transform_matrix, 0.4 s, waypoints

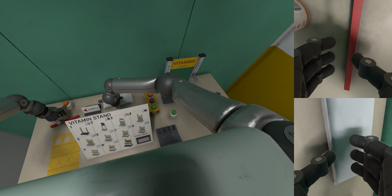R 588 106 74, 44 -1 -90, 90 3 44, 20, tips 0 -20 145, 23 18 147, 0 18 147, -23 18 146. L 551 497 55, 19 4 -98, -95 -23 -20, 22, tips 0 21 145, 23 -19 146, 0 -19 146, -23 -19 146. Base. Camera 124 -13 785, 52 -12 -84, -23 -97 0
right matrix: -0.021 0.897 0.442 0.588 1.000 0.026 -0.005 0.106 -0.016 0.442 -0.897 0.074; gripper: 0.020; thumb: 0.000 -0.020 0.145; index: 0.023 0.018 0.147; middle: 0.000 0.018 0.147; ring: -0.023 0.018 0.146
left matrix: 0.231 -0.954 0.192 0.551 -0.973 -0.227 0.044 0.497 0.002 -0.197 -0.980 0.055; gripper: 0.022; thumb: 0.000 0.021 0.145; index: 0.023 -0.019 0.146; middle: 0.000 -0.019 0.146; ring: -0.023 -0.019 0.146
base: 0.000 0.000 0.000

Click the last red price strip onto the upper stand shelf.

right matrix: -0.021 0.896 0.443 0.585 1.000 0.026 -0.005 0.105 -0.016 0.443 -0.896 0.025; ring: -0.023 0.018 0.147
left matrix: 0.231 -0.954 0.192 0.551 -0.973 -0.227 0.043 0.497 0.003 -0.196 -0.981 0.055
